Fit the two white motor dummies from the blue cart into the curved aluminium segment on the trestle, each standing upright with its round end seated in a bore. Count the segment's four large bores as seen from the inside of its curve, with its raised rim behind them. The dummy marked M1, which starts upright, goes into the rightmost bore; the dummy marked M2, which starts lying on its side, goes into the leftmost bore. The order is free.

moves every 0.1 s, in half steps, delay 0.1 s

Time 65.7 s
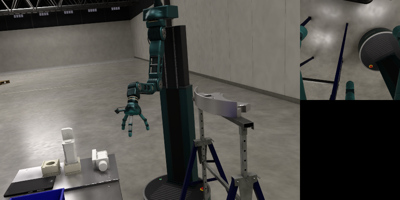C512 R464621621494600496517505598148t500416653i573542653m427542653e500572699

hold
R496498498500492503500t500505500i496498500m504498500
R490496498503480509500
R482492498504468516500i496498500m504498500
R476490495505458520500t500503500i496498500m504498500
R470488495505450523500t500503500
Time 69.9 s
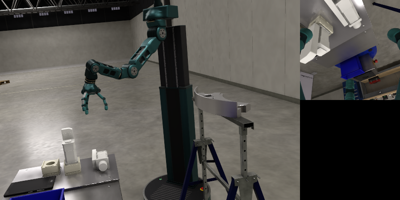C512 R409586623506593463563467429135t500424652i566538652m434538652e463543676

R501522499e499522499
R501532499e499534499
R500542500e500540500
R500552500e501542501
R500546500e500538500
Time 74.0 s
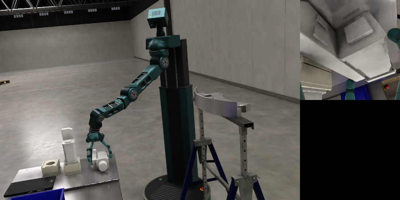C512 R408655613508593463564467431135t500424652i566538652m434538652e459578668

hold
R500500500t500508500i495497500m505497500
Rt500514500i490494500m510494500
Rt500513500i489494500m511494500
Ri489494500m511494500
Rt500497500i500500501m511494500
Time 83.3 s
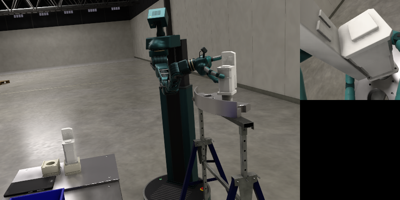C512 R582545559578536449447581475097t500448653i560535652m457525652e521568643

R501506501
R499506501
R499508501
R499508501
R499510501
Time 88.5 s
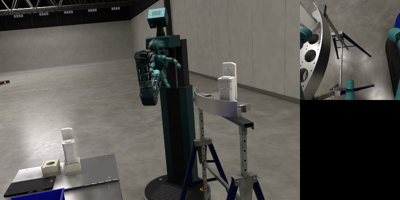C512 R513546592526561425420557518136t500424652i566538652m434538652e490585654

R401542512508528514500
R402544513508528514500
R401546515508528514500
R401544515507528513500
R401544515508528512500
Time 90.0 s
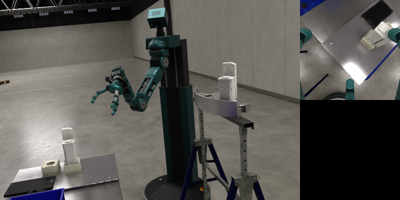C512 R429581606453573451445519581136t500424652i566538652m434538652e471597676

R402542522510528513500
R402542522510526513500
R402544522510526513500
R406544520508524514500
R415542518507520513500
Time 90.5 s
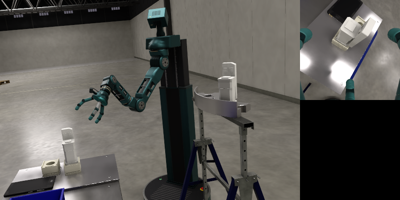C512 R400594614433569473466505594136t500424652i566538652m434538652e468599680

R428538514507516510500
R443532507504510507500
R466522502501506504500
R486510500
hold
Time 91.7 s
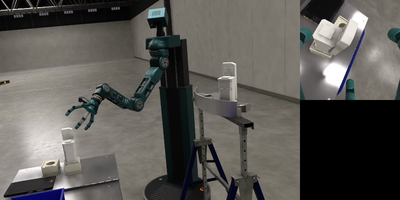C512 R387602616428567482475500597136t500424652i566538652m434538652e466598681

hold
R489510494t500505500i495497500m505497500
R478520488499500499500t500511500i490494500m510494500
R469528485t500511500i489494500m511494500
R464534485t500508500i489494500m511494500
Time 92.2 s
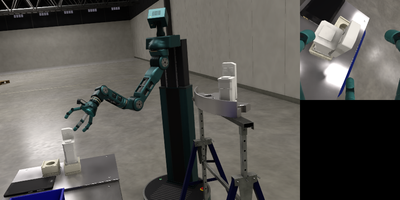C512 R384605614428567481475500597121t500431652i560534652m440535652e465597681

R462538486t500505500i489494500m511494500
R463534491t500504500i489494500m511494500
R472526494t500506500i489494500m511494500
R480518497t500508500i489494500m511494500
R490508498t500509500i489494500m511494500
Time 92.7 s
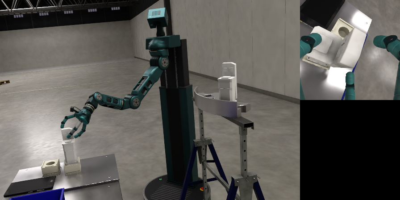C512 R374614612428567481475500597088t500442652i542525652m457525652e461592680

Rt500509500i496498500m505497500
R501500499t500508500i496498500m504498500
Rt500511500i497498500m503498500
Rt500502500i496498499m504498499
R500500500t500509499i486492497m514492497
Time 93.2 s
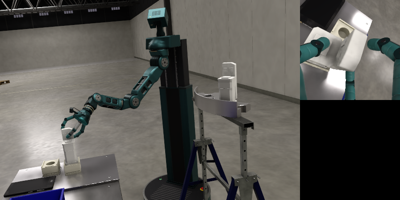C512 R374614611428567481475500597069t500455652i536521652m464521652e460592680

Rt500502500i498499500m502499500
Rt500508500i496497501m504497501
Rt500511501i495497502m505497502
Ri491495501m509495501
Rt500512500i490494500m510494500
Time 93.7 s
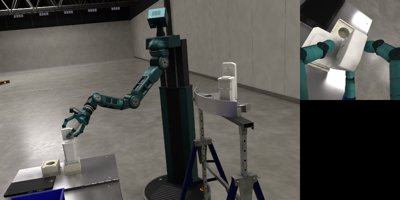C512 R374614611428567481475500597045t500467653i525515653m474515653e460592680

Rt500513500i490494500m510494500
Rt500513500i495497500m505497500
Rt500500499i500500499m506497499
Rt500509496i489493494m512493494
Rt500518491i478487487m523487487
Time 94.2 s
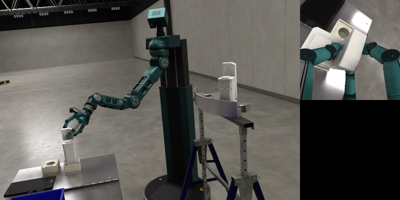C512 R374614611428567481475500597032t500473654i520512653m480512654e460592680

Rt500527487i470483481m529483480
Rt500528486i475485484
Rt500527486i479488486m522487484
Rt500528486i482489488m519488486
Rt500525489i488491492m514490491
Rt500522491i492493495m509492494
Ri493492495m509491494
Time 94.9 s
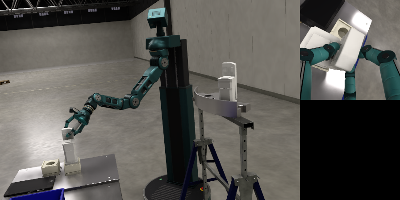C512 R374614612428567481475500597020t500472653i511506649m488507650e460592680

R500496500i493492495m508491494
R500488500i493491494m508490493e500488500
R499476499t500523490i493490495m508489493e500476500
R500464500t500525488i492489493m510487491e500466500
R501452501t500527487i489487491m513485490e500460500
R501444501t500529485i487485489m515484487e499456499
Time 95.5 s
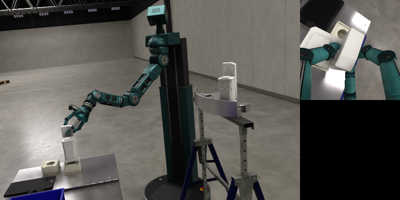C512 R374609611428567481475500597020t500472653i511506649m488507650e460588680

R500446500i487485489m515483487e497456500
R500454500i487484489m515483487e499458501
R500458500t500529485i488484489m514483487e501460501
R501458501i488484490m514483488e501460501
R501456501t500530485i489484490m513483488e501460501
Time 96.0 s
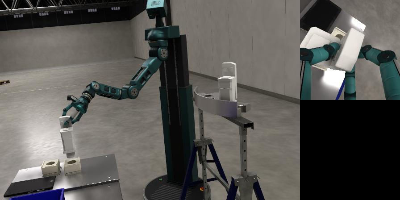C512 R374596611428567481475500597019t500472653i511506649m488507650e460576680

R501458501i489484490m513483488e501460501
R500458500i490484491m513482489e500460500
R500458500i490484491m512482489e500460500
R503460500i490484491m512482489e501462501
R503458500i491484491m511482489e501460501
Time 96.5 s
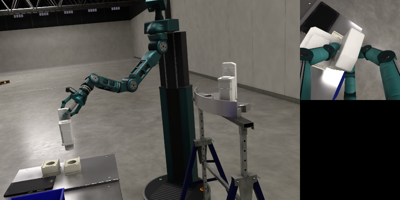C512 R374584611428567481475500597019t500472653i511506649m488507650e460563680

R501456501t500530484i491483491m511482489e500458500
R500456500i492483491m511482489e499458501
R500458500i492483492m510481490e499460501
R500458500i493483492m510481490e500462500
R501460501i493483492m509481490e501462501
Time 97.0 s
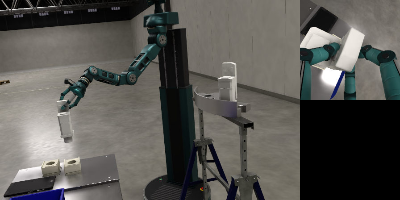C512 R374573611428567481475500597019t500472652i511506649m488507650e460552680

R501458501i494483492m509481490e501460501
R501458501i494483492m509481490e501460501
R501460501t500531484i494483492m509481490e501460501
R501468501i494483493m509481490e503462503
R500478500i494483493m509481490e501472501
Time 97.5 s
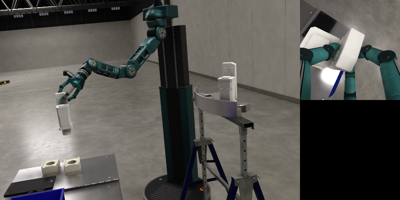C512 R374563611428567481475500597019t500472652i511506649m488507650e460541680

Ri494483493m509481491
Ri494483493m509481491
Ri494483493m509481491
Ri494483492m509481490
Rt500531483i494483493m509481490
R503494500i494483493m509481490
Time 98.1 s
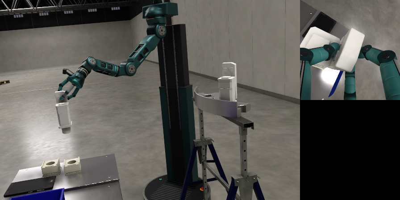C512 R374562611428567481475500597019t500472652i511506649m488507650e460540680

R513482499497498500500i494483493m509481490
R527468496i494483493m509481490
R551460493497496497500i494483493m509481490
R572460489497496494500i494483493m509481490
R589462489496496493500i494483493m509481490
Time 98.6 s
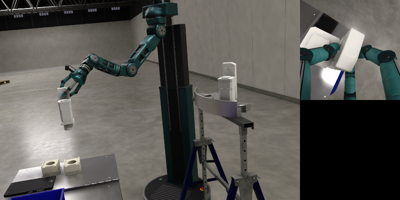C512 R380557610429567479473502596019t500473652i511506649m488507650e463542680

R601464490494496494500i494483493m508481491
R606464493496496496500i494483493m508481491
R606466496496496496500i494483493m509481490
R605466494494496494500i494483493m509481490
R605466494494496494500i494483493m509481490
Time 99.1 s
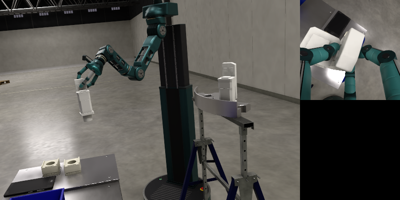C512 R406547607433569473469506595019t500473652i511506649m488507650e473549679

R606466496496496496500i494483493m509481491
R606468496496496496500i494483493m509481491
R608468494494496494500i494483493m509481490
R608470497497496494500i494483493m509481490
R606468498497496494500i494483493m509481490
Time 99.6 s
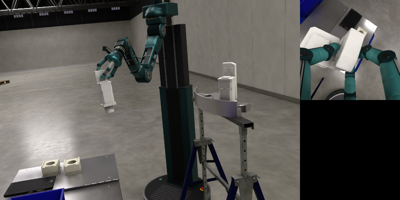C512 R434539605437570467466512593019t500473652i511506649m488507650e485552675

R606468498496496496500i494483493m509481490
R608470500496496496500i494483493m509481490
R607470503496496496500i494483493m509481490
R607470503496496496500i494483493m509481490
R606470504496496496500i494483493m509481490
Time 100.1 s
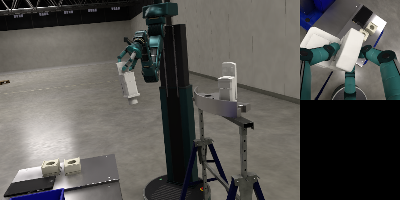C512 R463531604441572463462516591019t500473652i511506649m488507650e498552670

R606472504496496496500i494483493m509481490
R605472505496496496500i494483493m509481490
R606472507i494483493m509481490
R607472508497496497500i494483493m509481490
R606472510497496497500i494483493m509481490
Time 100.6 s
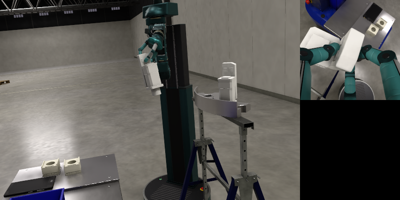C512 R492524605444572459460520589019t500473652i511506649m488507650e516549664

R606472513497496497500i494483493m509481490
R607474514497496497500i494483493m509481490
R606476515i494483493m509481490
R604478517500498497500i494483493m509481490
R607480520i494483493m509481490
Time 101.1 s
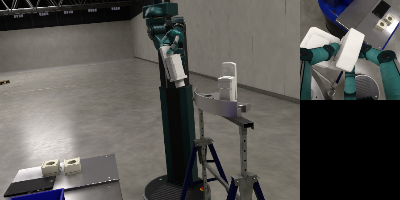C512 R521517608447572455457522587019t500473652i511506649m488507650e537543664

R607488522503498500500i494483493m509481490
R605498527506498506500i494483493m509481490
R601514531508500512500i494483493m509481490
R595530533511502514500i494483493m509481490
R577544532512502516500i494483493m509481490
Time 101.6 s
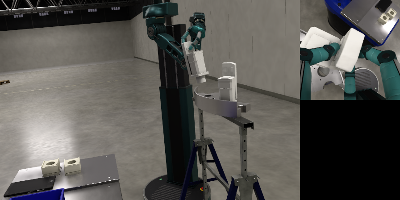C512 R552517614443572459456515588019t500473652i511506649m488507650e560538674

R557552528511504517500i494483493m509481490
R532548519507502513500i494483493m509481491
R515540510504500507500i494483493m509481490
R503524503i494483493m509481490
R499506501500500500500i494483493m509481490
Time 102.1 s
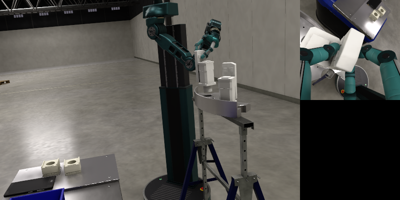C512 R563529620434567466456502590019t500473652i511506649m488507650e562542681

Ri494483493m509481490
Ri494483493m509481491
Ri494483493m509481491
Ri494483493m509481490
Ri494483493m509481490
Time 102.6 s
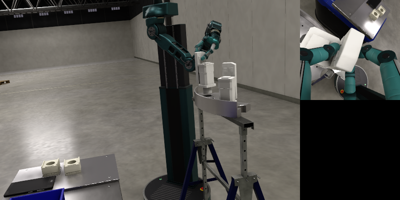C512 R563529620434568466456502590019t500473652i511506649m488507650e562542681

R499498501i494483493m509481490
Ri494483493m509481490
R500498503i494483493m509481490
Ri494483493m509481490
Ri494483493m509481490
R500500500i494483493m509481490
R499504499i494483493m509481490
R499508499501502501500i494483493m509481490
R500510497i494483493m509481491
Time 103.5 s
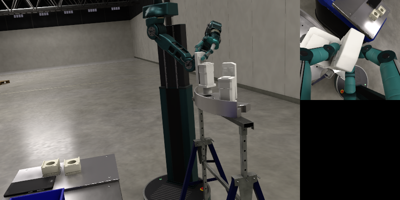C512 R563529620434568466456502590019t500473652i511506649m488507650e561542681

R500508497i494483493m509481491
R499508499i494483493m509481490
R499508501i494483493m509481490
R499508501i494483493m509481490
R499508501i494483493m509481490
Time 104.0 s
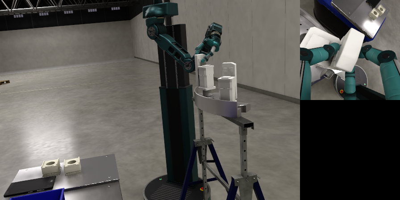C512 R563532619434567468457501590019t500473652i511506649m488507650e561543682

R500508500i494483493m509481490
R501508501i494483493m509481490
R501510501i494483493m509481490
R499510501i494483493m509481490
R499508501i494483493m509481490
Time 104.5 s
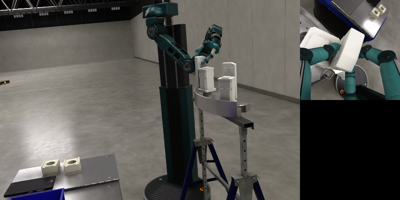C512 R563535619434567468457501590019t500473652i511506649m488507650e559545683

R499508501i494483493m509481490
R500508500i494483493m509481490
R500508500i494483493m509481490
R500508503i494483493m509481490
R500510503i494483493m509481490
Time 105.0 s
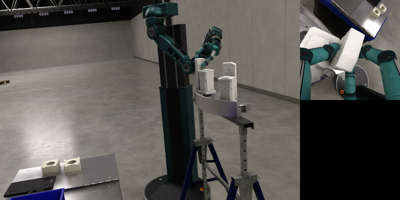C512 R563538619434567468457501590019t500473652i511506649m488507650e558547684

R500508500i494483493m509481490
R500508500i494483493m509481490
R499508501i494483493m509481491
R499506501i494483493m509481490
Ri494483493m509481490
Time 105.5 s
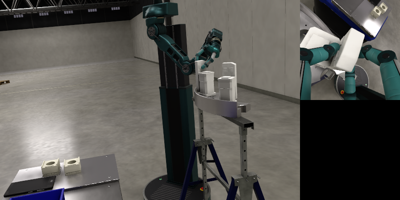C512 R563541619434567468457501590019t500473652i511506649m488507650e557548685

Ri494483493m509481490
Ri494483493m509481491
Ri494483493m509481491
R500502500t500518492i496491496m506490495
Rt500502500i500499500m501499500
Rt500499500i501500500m499500500
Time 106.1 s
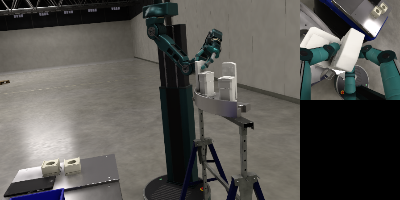C512 R563541619434567467457502590020t500471652i511507649m488507650e557548685

Rt500499500i501501500m498501500
Rt500499499i502501500m498501500
Rt500499499i503502500m497502500
Rt500493499i513508501m487508501
Rt500486500i523513502m477513502
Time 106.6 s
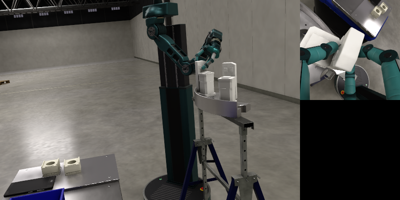C512 R563541619434567467457502590026t500468652i514508649m485508650e557548685

Rt500482500i524514502m475515501
Rt500489500i516509502m484509501
Rt500497500
Rt500503501m499501501
R504496502
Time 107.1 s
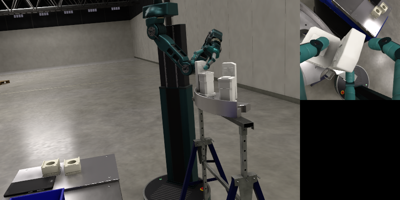C512 R563541619434567467457502590074t500452652i538522652m461522652e557548685

R513486507t500502500
R524476513
R535466519
R543458522
R548452524
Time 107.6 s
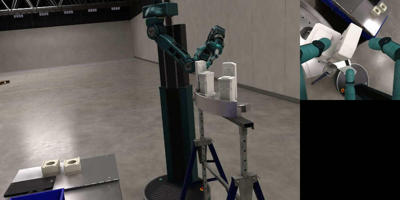C512 R569535622434567467457502590073t500455652i538522652m461522653e561545685

R548450524
R545454524
R538462519
R528470515
R518480510
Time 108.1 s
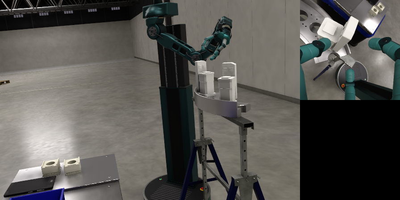C512 R581524628434567467457502590073t500455652i538522652m461522653e572534686

hold
hold
hold
hold
hold
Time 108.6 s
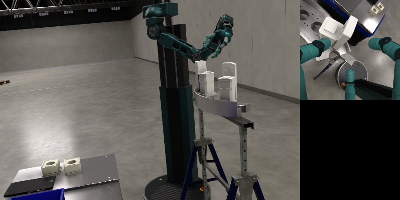C512 R582522629434567467457502590073t500455652i538522652m461522653e574532686

hold
hold
hold
hold
hold
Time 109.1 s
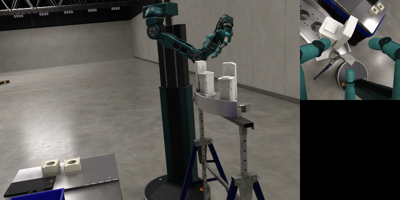C512 R582522629434567467457502590073t500455652i538522652m461522653e574532686

done
